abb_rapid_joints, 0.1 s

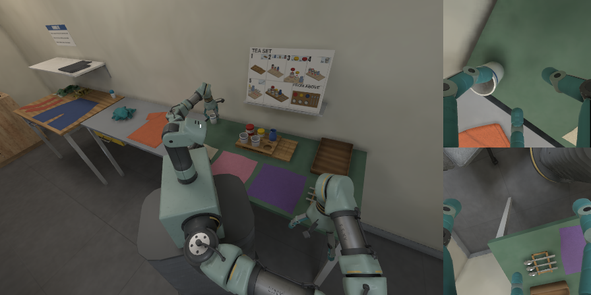R joints 97 43 -75 119 -124 132 119, 410 -190 197, 0 0 -100, 0 100 0, 142, tips 0 -82 147, 71 41 147, -71 41 147. L joints 106 109 -91 75 -138 110 -138, 193 795 115, 13 18 -98, 40 -91 -11, 70, tips 0 43 146, 37 -21 146, -37 -21 146. Torso joints 272. Base. Camera 120 -455 892, 5 75 -66, 98 -18 -13
T_ROB_R: MoveAbsJ [96.7,43.5,-75.0,118.8,-124.2,131.9,119.5], vmax, fine, tool0;
T_ROB_R: g_MoveTo 142.1;
T_ROB_R: Set_thumb [0.0,-81.8,146.7];
T_ROB_R: Set_index [70.7,40.8,146.7];
T_ROB_R: Set_middle [-70.7,40.8,146.7];
T_ROB_L: MoveAbsJ [106.0,109.0,-90.7,75.1,-138.4,109.9,-137.8], vmax, fine, tool0;
T_ROB_L: g_MoveTo 69.6;
T_ROB_L: Set_thumb [0.0,43.0,146.2];
T_ROB_L: Set_index [37.2,-21.4,146.2];
T_ROB_L: Set_middle [-37.0,-21.2,146.3];
Set_torso [271.6];
Set_base [0.0,0.0,0.0];

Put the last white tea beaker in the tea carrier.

T_ROB_R: MoveAbsJ [96.8,43.5,-75.1,118.8,-124.2,132.0,119.4], vmax, fine, tool0;
T_ROB_L: MoveAbsJ [107.2,106.4,-91.1,62.8,-137.6,105.5,-141.1], vmax, fine, tool0;
T_ROB_L: g_MoveTo 70.2;
T_ROB_L: Set_thumb [0.0,42.6,146.3];
T_ROB_L: Set_index [37.0,-21.7,146.3];
T_ROB_L: Set_middle [-37.3,-21.3,146.4];
Set_base [0.0,-0.1,0.0];
